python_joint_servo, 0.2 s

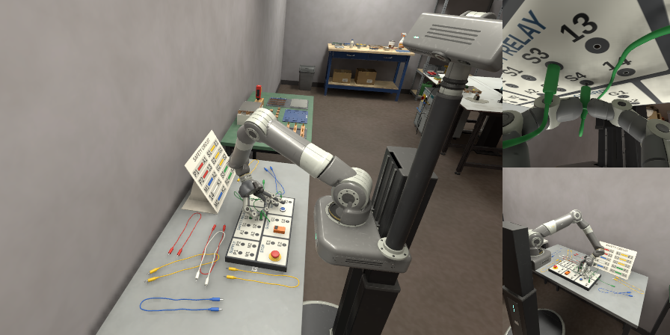R joints 19 62 -27 91 -124 -96 -76, 382 -227 918, -47 51 -72, -71 -70 -3, 4, tips 0 -16 158, 30 126 155, 0 11 161, -30 126 155. Torso joints 875. Base. Camera 303 886 1844, 10 -85 -51, -99 -13 2
arm.servo_j([0.335, 1.084, -0.477, 1.591, -2.162, -1.674, -1.327])
arm.gripper.move(0.004)
arm.move_thumb(0.000, -0.016, 0.158)
arm.move_index(0.030, 0.126, 0.155)
arm.move_middle(0.000, 0.011, 0.161)
arm.move_ring(-0.030, 0.126, 0.155)
torso.move(0.875)
base.move(0.000, 0.000, 0.000)

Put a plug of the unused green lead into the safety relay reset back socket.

arm.servo_j([0.336, 1.088, -0.476, 1.589, -2.161, -1.670, -1.329])
arm.gripper.move(0.000)
arm.move_thumb(0.000, -0.009, 0.153)
arm.move_middle(0.000, -0.003, 0.152)
arm.move_ring(-0.030, 0.126, 0.156)
